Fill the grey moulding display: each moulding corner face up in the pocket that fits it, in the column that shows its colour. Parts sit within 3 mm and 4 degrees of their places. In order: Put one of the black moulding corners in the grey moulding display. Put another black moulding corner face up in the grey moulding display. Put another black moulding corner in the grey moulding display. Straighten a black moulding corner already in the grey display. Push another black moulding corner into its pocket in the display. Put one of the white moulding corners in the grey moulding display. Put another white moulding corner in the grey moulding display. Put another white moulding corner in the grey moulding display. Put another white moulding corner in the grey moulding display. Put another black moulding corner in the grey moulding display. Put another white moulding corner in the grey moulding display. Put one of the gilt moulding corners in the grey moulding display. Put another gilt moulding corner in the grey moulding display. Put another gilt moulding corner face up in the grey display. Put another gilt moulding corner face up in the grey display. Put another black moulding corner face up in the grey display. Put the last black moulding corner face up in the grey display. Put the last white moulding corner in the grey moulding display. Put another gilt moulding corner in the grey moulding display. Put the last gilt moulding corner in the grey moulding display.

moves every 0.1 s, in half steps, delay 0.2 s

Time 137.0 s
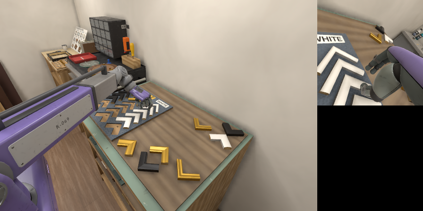C534 R482625429507600498595493470031t515524622i523570623m506571623r492532578l481533570e445574410

R567500383500546500500
R566500385500546500500
R566500385500548500500
R567500383500548500500
R567500383500546500500
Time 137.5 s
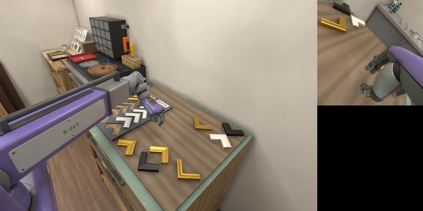C534 R500625398505600497575494434031t515524622i523570623m506571623r492532578l481533570e464574392

R566498385500544500500
R566498385500546500500
R567500383502546501500
R567502383502546501500
R565504387502546501500
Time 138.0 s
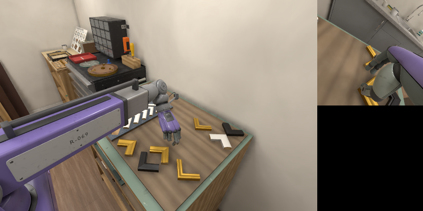C534 R517625368502600497541496409031t515524622i523570623m506571623r492532578l481533570e486573374

R561510396500542500500
R550520411499534502500
R536530438500524500500
R520528465500514500500
R508516486
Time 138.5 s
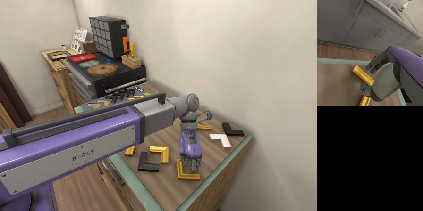C534 R533628340500600499503499400031t515524622i523570623m506571623r492532578l481533570e509575354

hold
hold
R498510499
R498520499
R498524499
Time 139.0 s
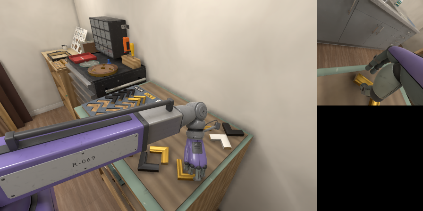C534 R536632336499600499497499400031t515524622i523570623m506571623r492532578l481533570e513578350

R498522499
R498518499
R501512498
hold
hold
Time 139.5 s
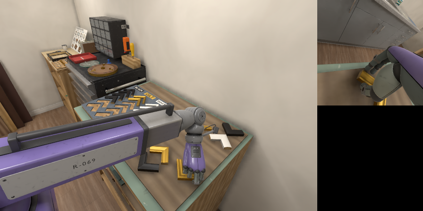C534 R536638336499600498497498400031t515524622i523570623m506571623r492532578l481533570e513583350

R498498499
hold
Rt501506501i498494500m498493500
Rt501511501
Ri498494500m498492500
Ri499494499m499495499
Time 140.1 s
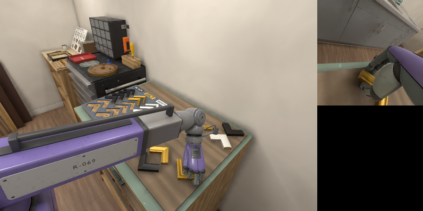C534 R536638336499600498497498400025t515527622i522567623m505567623r492532578l481533570e513584350

Rt501508498i499493499m500491499
Rt501512496i500492498m500491498
Rt502515495
Rt501516495
Rt501518494
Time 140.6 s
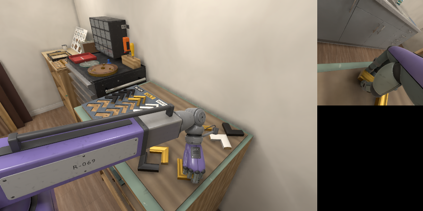C534 R536638336499600499497498400017t516531623i521563623m503562624r492532578l481533570e513584350

Rt501519494
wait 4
R500502497
hold
hold
R501480498
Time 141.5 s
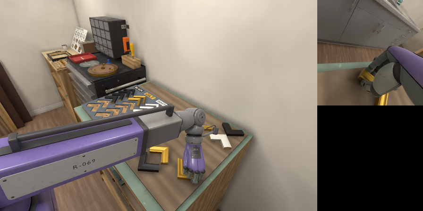C534 R536638336499600498497498400017t516532623i522564623m503563624r492532578l481533570e513584350

R497458505500496500500
R478444528500478500500
R455444557498458499500
R439458580498442499500
R432480594500434500500
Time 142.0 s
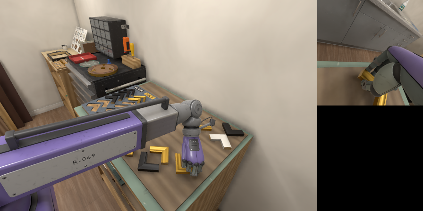C534 R533630340500600498508498400017t516532623i522565623m503563625r492532578l481533570e509578352

R429492599502430501500
R427498601502428501500
R429500599502428501500
R429500599502428501500
R427498598502428501500
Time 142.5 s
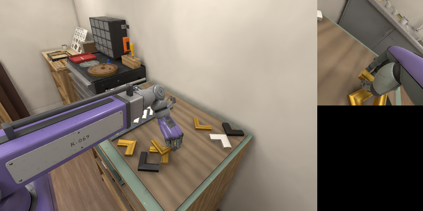C534 R514626366501600497565497424017t516532623i522565623m503563625r492532578l481533570e480573365

R429498599503428500500
R430500597504428501500
R430500597503428502500
R429498599502428501500
R429498599502428501500
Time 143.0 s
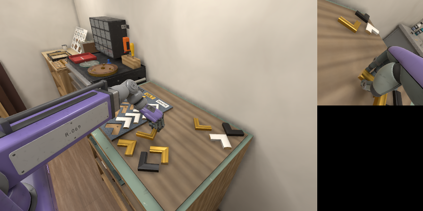C534 R495626393502600498598497481017t516532623i522565623m503563625r492532578l481533570e457573372

R430500597503428502500
R431500598503428502500
R430498600503428502500
R430498600503428502500
R430498600502428501500
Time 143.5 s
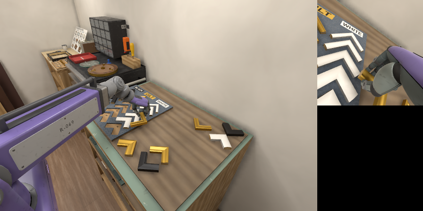C534 R475626420503600499589498546017t516532623i522565623m503563625r492532578l481533570e444573379

R431498598500428503500
R430498600502428504500
R433500600503428502500
R436506595503432502500
R442512584502438504500
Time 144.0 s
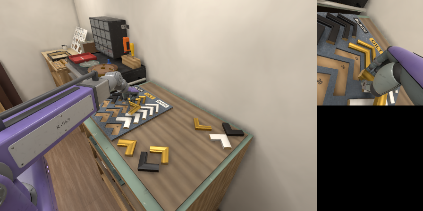C534 R456625447502600500541499591017t516532623i522565623m503563625r492532578l481533570e441573393

R456520562502454504500
R475524539503472502500
R489516519502486501500
hold
hold
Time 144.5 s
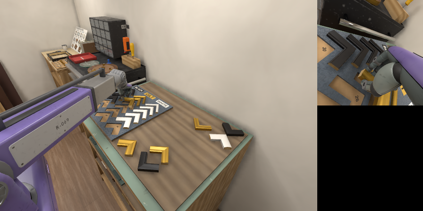C534 R444630464501600502499498600017t516532623i522565623m503563625r492532578l481533570e442577410

hold
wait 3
R502496497
hold
R501498498
hold
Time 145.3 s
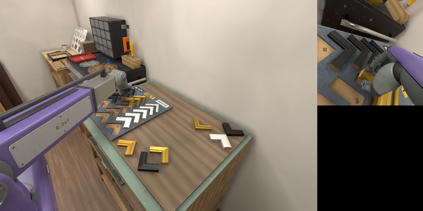C534 R444630464500600502499498600017t516532623i522565623m503563625r492532578l481533570e442577411

hold
R500502497500500497500
R500508497498498496500
R498510499499498494500
R500510500499498494500
R500510497
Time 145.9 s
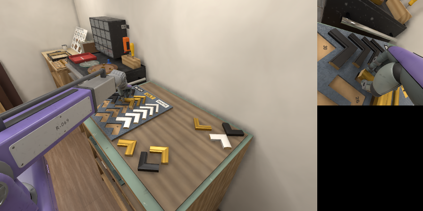C534 R444632464502600501498499600017t516532623i522565623m503563625r492532578l481533570e442578411

R500512497
R500510497
R500506500
hold
hold
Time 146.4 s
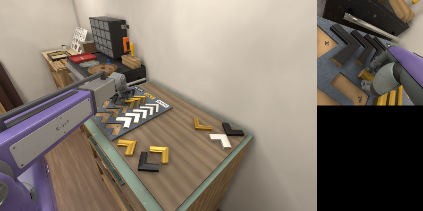C534 R444635464504600500497500600017t516532623i522565623m503563625r492532578l481533570e441581412

Rt498502499i500494499m500494498
R500500497t499501500i500498500m500498500
Rt500501500i500501500m500501500
Rt501500500
Ri500502500m500501500
Rt501499500
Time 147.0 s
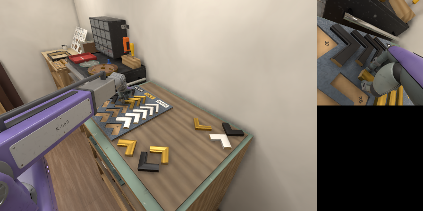C534 R444635464504600500497500600019t516531623i522566623m503565625r492532578l481533570e441581412

Rt501496500i500504500m500503500
Rt500492500i500507500m501507499
R501500498t499493499i501505500m502506498
Rt499494499i502500500m503503498
Rt499496499m502499499
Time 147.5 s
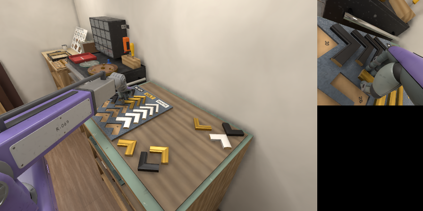C534 R444635464504600500497500600028t516528623i522572624m503570624r492532578l481533570e441581412

R500494497t499496499i501500499m501500500
R500484497t499496499i500502499m501502500
R497470498t500499500
R497458498t500501501i500501500
R516458491500508500500
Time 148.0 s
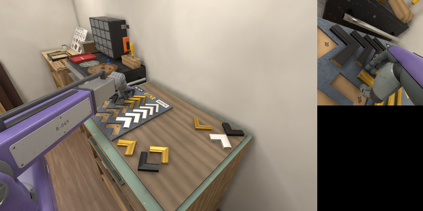C534 R444634464504600500497500600036t515521621i524573623m506572623r492532578l481533570e441580412

R556468476502524501500
R589482460503536500500i500499500
R608488451501546498500
R613492450501550498500
R615496451501550498500
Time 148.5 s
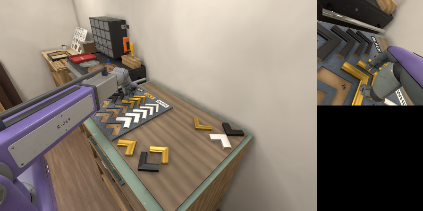C534 R457626458504600501517499599035t515522622i524573623m507573623r492532578l481533570e446574407

R616498449501550498500
R614498448500550500500
R617500448500552500500
R616500449501552498500
R617498448501552498500
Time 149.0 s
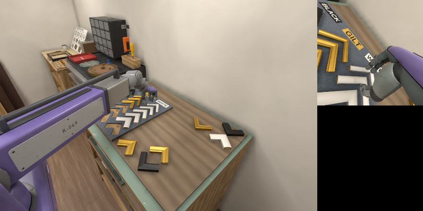C534 R487625445503600500559498581035t515522622i524572623m507573623r492532578l481533570e461573398

R617498448501550498500
R616498449501550498500
R614500448500552500500
R614500448500550500500
R617500448501550498500
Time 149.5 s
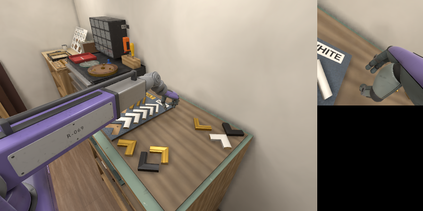C534 R518625432502600500589498545035t515522622i524572623m507573623r492532578l481533570e479573395

R612504451501550498500
R603510454502546501500
R586520460500538500500
R556528473500524500500
R529528486500514500500
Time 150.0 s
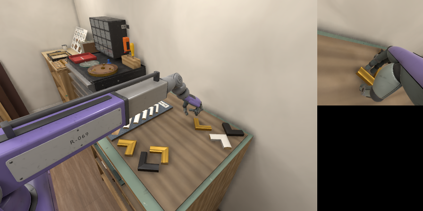C534 R547627420501600500600499502035t515522622i524572623m507573623r492532578l481533570e501574396

R512514494
hold
hold
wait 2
R500508497
R500520497
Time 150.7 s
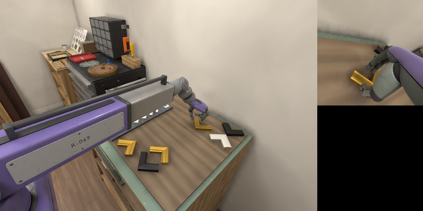C534 R553632417501600500600499493035t515522622i524572623m507573623r492532578l481533570e509579396

R500524497
R498522496
R498516496
R500508497
R501504498
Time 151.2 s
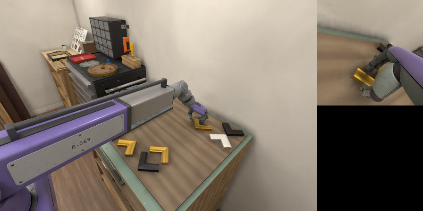C534 R553637417501600500600499493035t515522622i524572623m507573623r492532578l481533570e508583396

hold
R500498497
hold
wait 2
Rt501511500i498494500m497493501
hold
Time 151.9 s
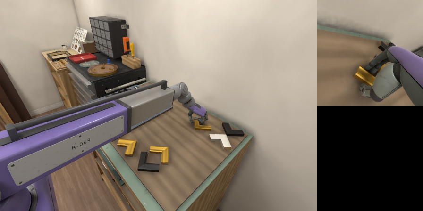C534 R553639417501600500600499493035t515522622i524572623m507573623r492532578l481533570e509585396

Ri498494500m498492500
Rt501506499i499494499m500491498
Rt501509498m500489497
Rt501513496i499494499
Rt502518495
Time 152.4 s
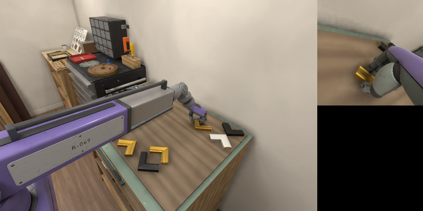C534 R553638417501600500600499493022t516529623i521566623m504565624r492532578l481533570e509585396

Rt501519494i500494499
Rt501520493
hold
hold
R500476497
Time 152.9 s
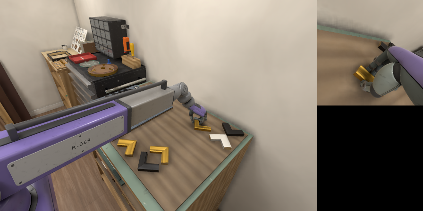C534 R553638417501600500600499493021t517531623i521567623m503565624r492532578l481533570e509585396

R496452499500496500500
R472440505500476500500
R444442510500454500500
R426458515501438498500
R420480517501430498500
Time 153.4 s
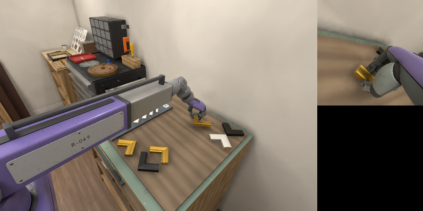C534 R549629419501600500600499505021t517531623i521568623m503566624r492532578l481533570e506578395

R419492519500426500500
R419496519500426500500
R420498517502426501500
R417498518502426501500
R420498517502428501500
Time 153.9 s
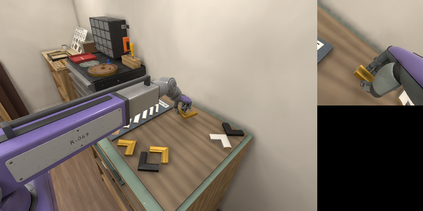C534 R528625424502600500576498565021t517531623i521568623m503566624r492532578l481533570e493573384

R419500519500428503500
R419500519500426503500
R419498519500426503500
R417498518500426503500
R419500519500428503500
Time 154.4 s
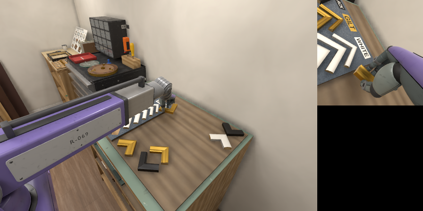C534 R506625429502600501518499598021t517531623i521568623m503566624r492532578l481533570e488573380

R417500520500426503500
R419498519499424502500
R417498518499424502500
R419498519500428503500
R417498520500428503500
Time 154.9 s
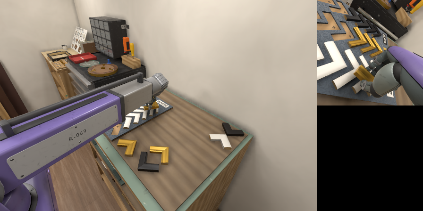C534 R484625434501600501452500588021t517531623i521568623m503566624r492532578l481533570e486573389

R419498519499426502500
R417500518499424502500
R419500519499428502500
R421504518499432502500
R428510516497436500500
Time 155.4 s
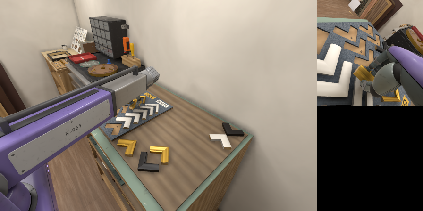C534 R462625440500600501408499538021t517531623i521568623m503566624r492532578l481533570e479573407

R446520511497452500500
R465524508499470502500
R484516501499484502500
hold
hold
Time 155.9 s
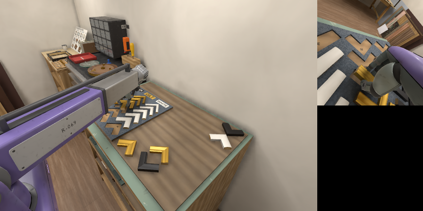C534 R447630443499600500400499495021t517531623i521568623m503566624r492532578l481533570e467577424

R501498498
R501500498
R501510498503500502500
R501518498505498503500
R501518498
R501514498
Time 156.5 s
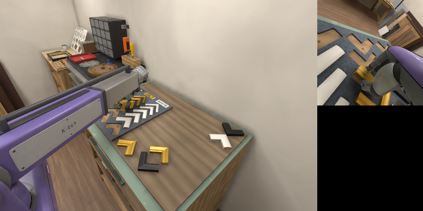C534 R447632444498600501400498494021t517531623i521568623m503566624r492532578l481533570e467579425

R500510497
R500506497
hold
Rt497504499
Rt497506499
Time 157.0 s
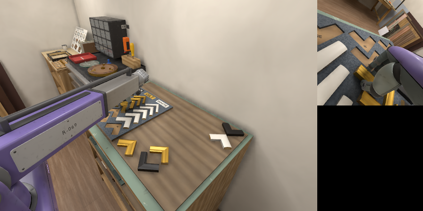C534 R447635444498600502400498493021t517531623i521568623m503566624r492532578l481533570e467582425

Rt497508498
Rt498508497i500495499m501494498
R501502498t499503499i500499500m500498500
Rt500501500i500501500m500501500
R501502498t500499500i500501500m500501500
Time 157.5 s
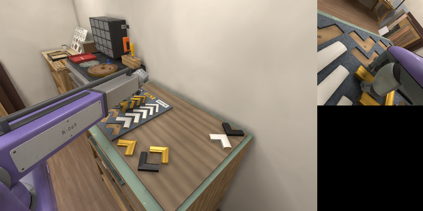C534 R447635444498600502400498493022t517529623i521567623m503565624r492532578l481533570e467582425

Ri500501500m500501499
Rt500498500i500501500
Rt500496501i500503500m499503500
Rt499492500i500505499m500506499
Ri501503500m502504499
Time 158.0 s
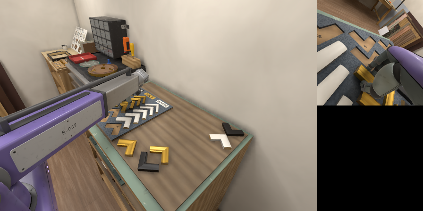C534 R447636444498600502400498493025t517529623i521570623m503568624r492532578l481533570e467582425

Rt498492500i502501500m503501499
R502498497t498492500i502500500m503500499
R501488496t498489500i501503500m502503500
R500474493i501502500m501503500
R500460490t499491500
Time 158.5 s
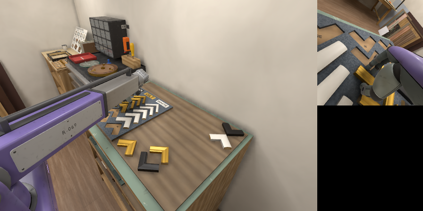C534 R447635443498600502400498493034t515524622i523573623m506572623r492532578l481533570e467582425

R505456482t500497500
R519466455500502500500t500503500
R534478424499504502500t501505500
R544486399499504502500
R547492387498504499500
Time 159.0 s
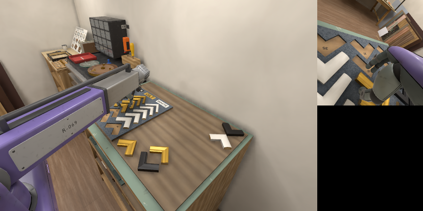C534 R450627436498600502400498494043t514517622i524575623m506575623r492532578l481533570e468575420

R548496382498506499500t500501500
R548498382498506499500t500501500
R549498381498504499500
R549498381498504499500
R549500381498506499500
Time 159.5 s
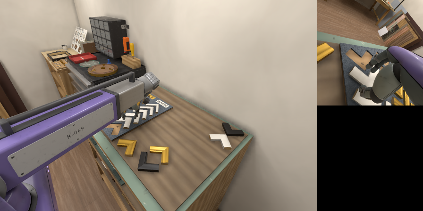C534 R463625407498600502400498499040t515520622i524575623m506575623r492532578l481533570e478573391

R549500381497506500500
R551500382497504500500
R550504383497504498500
R546512393497504498500
R538518407
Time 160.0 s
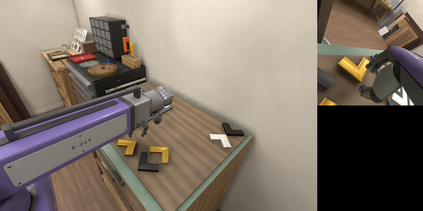C534 R476625375498600502400497504040t515520622i524575623m506575623r492532578l481533570e487573362

R527526436498502499500
R515530464
R509518484
R503504495
hold
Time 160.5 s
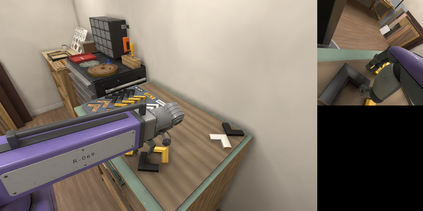C534 R484632358498600501400498507040t515520622i524575623m506575623r492532578l481533570e493577344

hold
R498510499
R500522500
R500526500
R500522500500502500500
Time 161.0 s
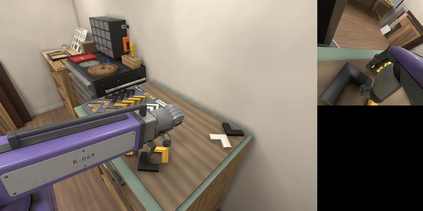C534 R484633357499600500400498507040t515520622i524575623m506575623r492532578l481533570e493579344

R500516497
R500510497
R501506498
hold
hold
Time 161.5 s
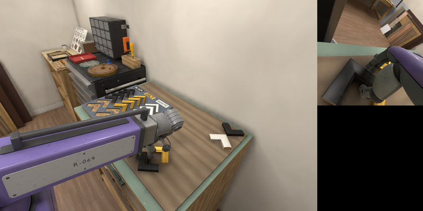C534 R484638358498600500400498507040t515520622i524575623m506575623r492532578l481533570e493583344

hold
Rt501512500i497494500m497492500
hold
Ri498494500m498492500
Rt501508500i500494500m500492500
Rt501512499i500494500m501491499
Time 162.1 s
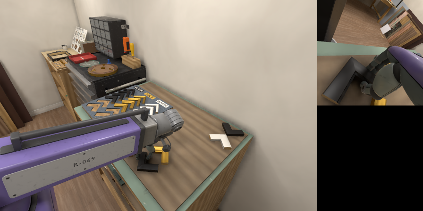C534 R484639358498600500400498507027t516528622i521570623m504570624r492532578l481533570e493583344

Rt502516497i500494499m501490498
Rt502519495i500490499
Rt502520494
Rt501519494
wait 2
R500478500
R498454506500504500500
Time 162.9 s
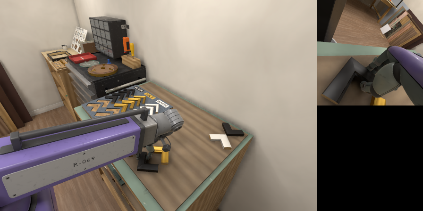C534 R484638358499600500400499507025t516529624i522568624m504568625r492532578l481533570e493583344

R488442538500524500500
R478444577500548500500
R470462606500564500500
R465482617502572501500
R462492620502576501500
